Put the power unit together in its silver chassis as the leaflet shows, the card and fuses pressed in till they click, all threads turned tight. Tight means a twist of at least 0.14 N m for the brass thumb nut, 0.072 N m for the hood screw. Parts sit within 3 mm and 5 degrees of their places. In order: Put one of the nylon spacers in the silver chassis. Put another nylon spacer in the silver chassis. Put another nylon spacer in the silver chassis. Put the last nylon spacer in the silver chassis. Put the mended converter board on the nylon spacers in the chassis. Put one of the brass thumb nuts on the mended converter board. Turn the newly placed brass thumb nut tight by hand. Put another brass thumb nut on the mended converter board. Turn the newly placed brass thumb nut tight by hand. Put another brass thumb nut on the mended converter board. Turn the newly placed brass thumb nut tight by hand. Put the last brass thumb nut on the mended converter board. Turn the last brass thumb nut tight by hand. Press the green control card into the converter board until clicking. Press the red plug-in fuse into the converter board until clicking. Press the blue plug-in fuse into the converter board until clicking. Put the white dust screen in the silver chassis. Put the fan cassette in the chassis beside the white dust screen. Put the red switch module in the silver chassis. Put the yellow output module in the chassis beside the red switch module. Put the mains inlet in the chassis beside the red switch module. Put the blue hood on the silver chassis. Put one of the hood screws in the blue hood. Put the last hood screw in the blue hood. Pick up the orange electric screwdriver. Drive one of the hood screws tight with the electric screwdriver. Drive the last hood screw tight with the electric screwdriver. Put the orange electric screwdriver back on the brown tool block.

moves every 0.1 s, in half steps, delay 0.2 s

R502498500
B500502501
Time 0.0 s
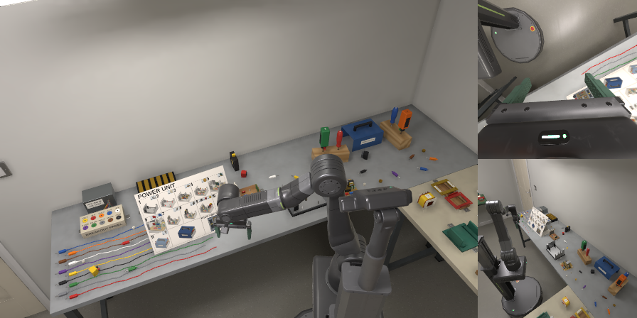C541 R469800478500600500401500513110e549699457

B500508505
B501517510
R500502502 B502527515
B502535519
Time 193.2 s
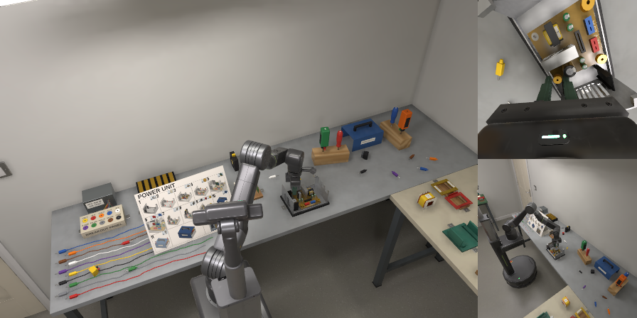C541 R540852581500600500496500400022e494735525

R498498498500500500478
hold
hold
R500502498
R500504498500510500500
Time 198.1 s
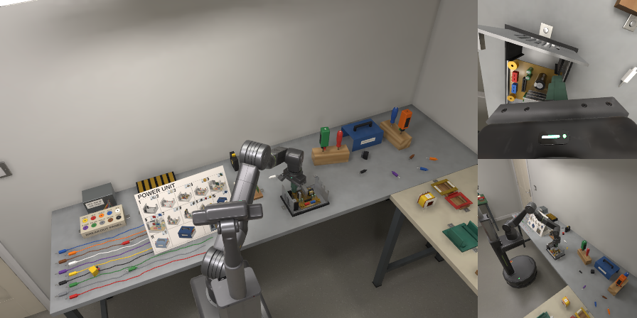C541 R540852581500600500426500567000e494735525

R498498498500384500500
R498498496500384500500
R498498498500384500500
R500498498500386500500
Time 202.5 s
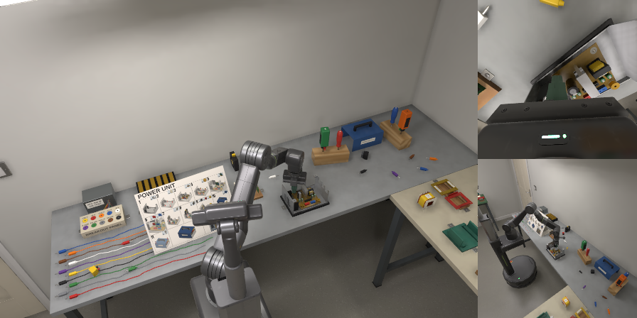C541 R540853581499600500597501476000e494736525

R500494498500474500500
R498492498500440500500
R498494498500406500500
R498496498500388500500
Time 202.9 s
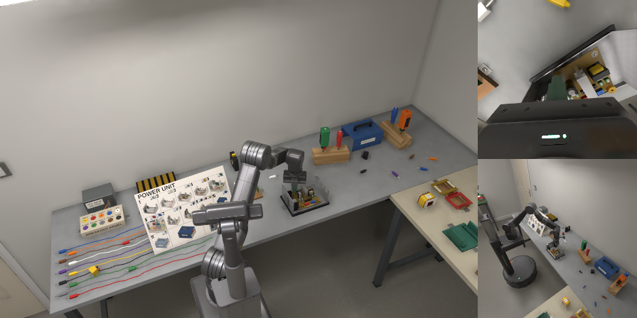C541 R540852581499600500599501489000e494736525

R498498498500386500500
R498498498502384500500
R498498498502384500500
R500498496500384500500
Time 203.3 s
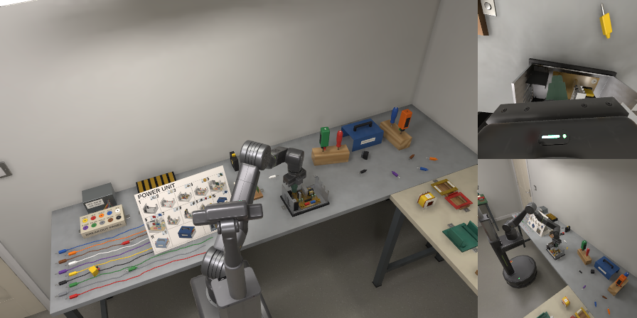C541 R540852581500600499583500556000e494736525

R500498498500384500500
R500498498500384500500
R498498498500384500500
R498498498500384500500
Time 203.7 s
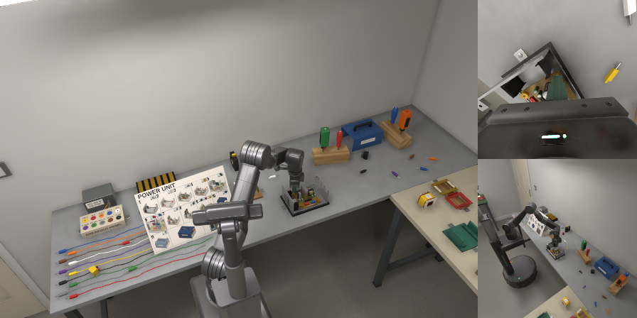C541 R540852581500600500512500599000e494735525

R498498498500384500500
R498498498500384500500
R498498496500384500500
R500498498500386500500
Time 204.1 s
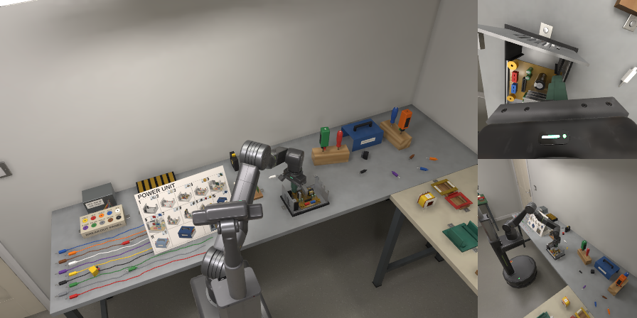C541 R540852581500600500426500567000e494735525

R500498498500386500500
R498498498500384500500
R498498498500384500500
R498498498500384500500
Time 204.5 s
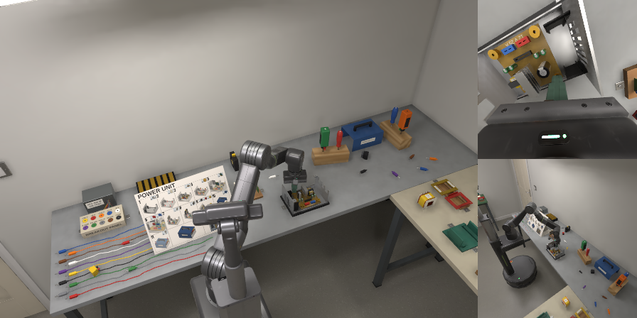C541 R540852581500600500401500489000e494735525

R498498498500384500500
R498498498502384500500
R500498498502384500500
R500498496500384500500
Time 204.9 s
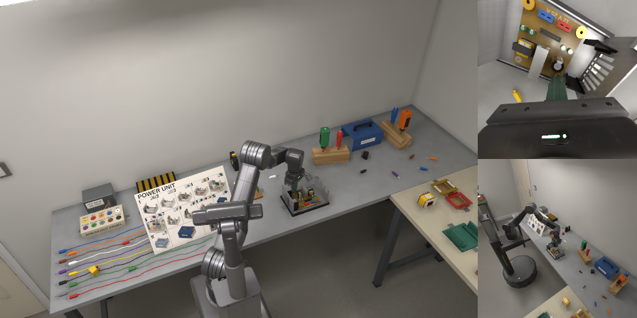C541 R540852581500600500443500418000e494736525

R500498498500384500500
R498500498500384500500
R498502498500394500500
R498504498502442500500
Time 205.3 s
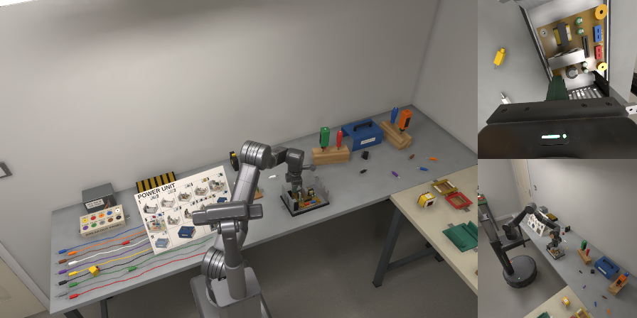C541 R540852581500600500515500401000e494736525

R498506498502498500500
R500504496500556500500
R500504496500596500500
R498504496500614500500
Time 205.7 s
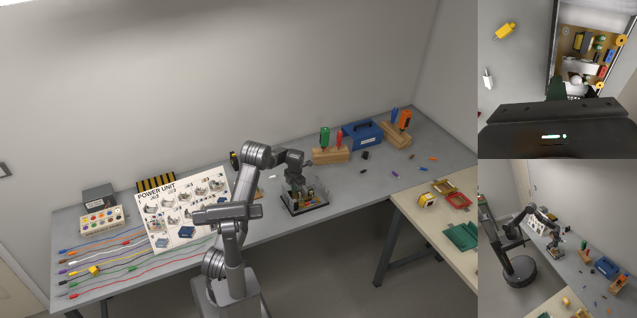C541 R540853581500600500551501414000e494736525

R498504496500618500500
R498504498500618500500
R498504498500618500500
R498504498500618500500
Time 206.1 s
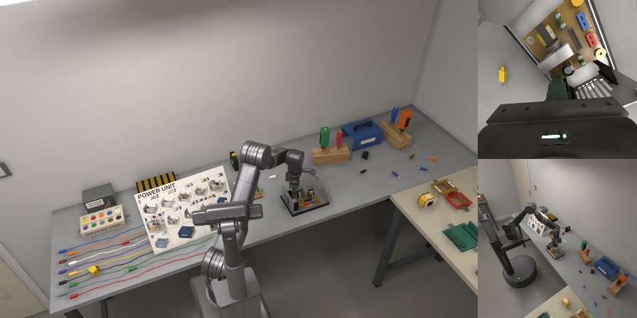C541 R540853581500600501473501404000e494736525

R498504498500620500500
R498504498500620500500
R498504498500618500500
R498504500500618500500
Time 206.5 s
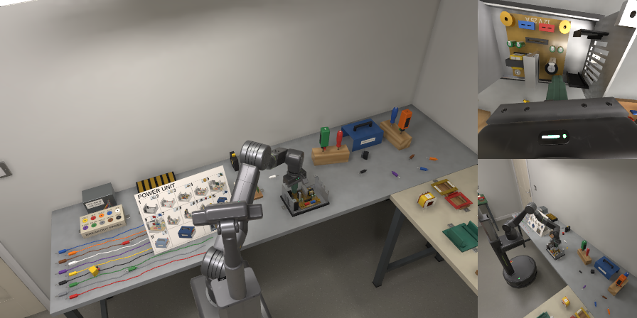C541 R540853581500600500409500458000e494736525

R498504500500618500500
R498504500502618500500
R498504500502618500500
R498504500500618500500
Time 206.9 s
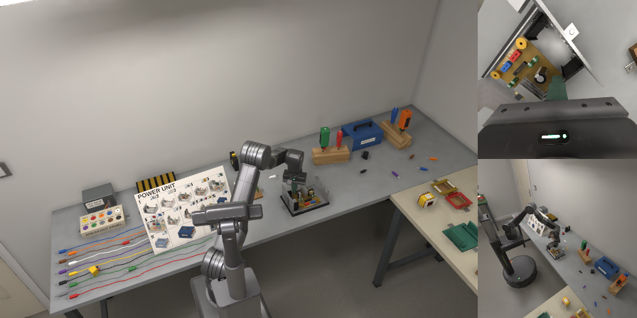C541 R540853581500600499408500540000e494736525

R500504500500618500500
R500504500500618500500
R500504500500618500500
R500504500500618498500
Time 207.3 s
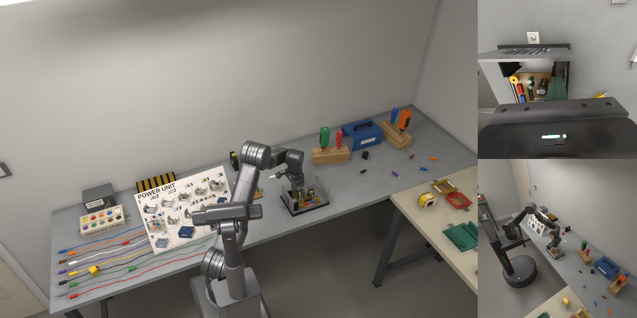C541 R540853581500600500470500595000e494736525

R500504500500620498500
R500504500502620498500
R500504500502618500500
R500504500500618500500
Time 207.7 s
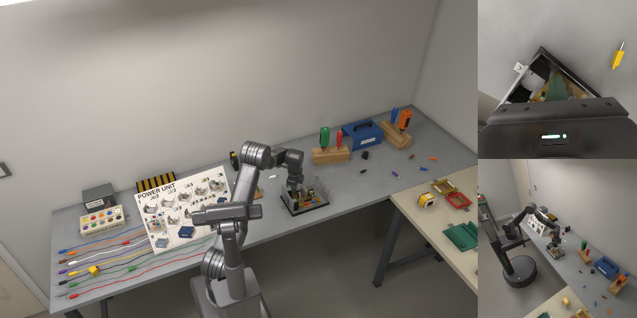C541 R540853581500600499542501591000e494736525

R500504498500618500500
R502504498500618498500
R500504498500610498500
R500504498500572500500
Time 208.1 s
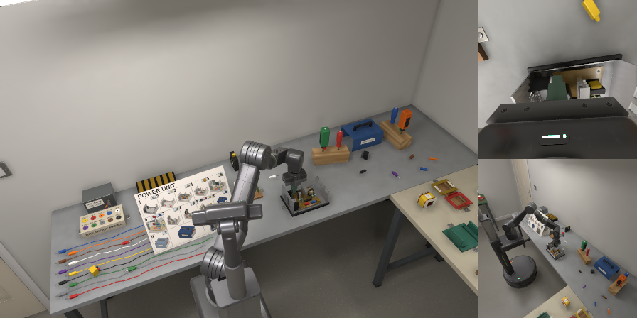C541 R540853581499600500598501517000e494736525

hold
hold
hold
R500498496500492498500
